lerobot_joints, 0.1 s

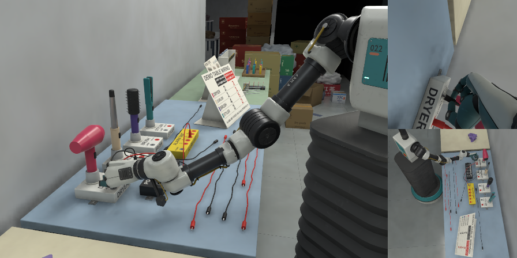R joints 30 14 36 -78 -31 30, 601 -494 861, 8 -90 -42, 100 8 3, 0, tips 17 35 106, 19 55 108, 6 45 62, -11 43 56, -22 42 51. Torso joints 415. Base. Camera 803 469 1379, -44 -83 -34, -89 46 0
{"j1.pos": 29.9, "j2.pos": 14.2, "j3.pos": 36.5, "j4.pos": -77.9, "j5.pos": -31.2, "j6.pos": 30.3, "grip.pos": 0, "thumb_x.pos": 17.4, "thumb_y.pos": 35.0, "thumb_z.pos": 106.2, "index_x.pos": 18.6, "index_y.pos": 55.2, "index_z.pos": 108.2, "middle_x.pos": 6.3, "middle_y.pos": 45.2, "middle_z.pos": 62.4, "ring_x.pos": -10.5, "ring_y.pos": 43.4, "ring_z.pos": 55.7, "little_x.pos": -22.0, "little_y.pos": 41.9, "little_z.pos": 50.8, "t1.pos": 414.6, "forward.pos": 0.0, "left.pos": 0.0, "turn_left.pos": 0.0}

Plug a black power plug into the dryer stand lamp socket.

{"j1.pos": 30.4, "j2.pos": 13.7, "j3.pos": 33.5, "j4.pos": -85.6, "j5.pos": -32.3, "j6.pos": 36.2, "grip.pos": 0, "thumb_x.pos": 21.4, "thumb_y.pos": 54.0, "thumb_z.pos": 95.2, "index_x.pos": 23.3, "index_y.pos": 36.3, "index_z.pos": 94.3, "middle_x.pos": 6.3, "middle_y.pos": 44.4, "middle_z.pos": 62.7, "ring_x.pos": -10.7, "ring_y.pos": 42.9, "ring_z.pos": 55.6, "little_x.pos": -22.1, "little_y.pos": 41.8, "little_z.pos": 51.2, "t1.pos": 414.5, "forward.pos": 0.0, "left.pos": 0.0, "turn_left.pos": 0.0}
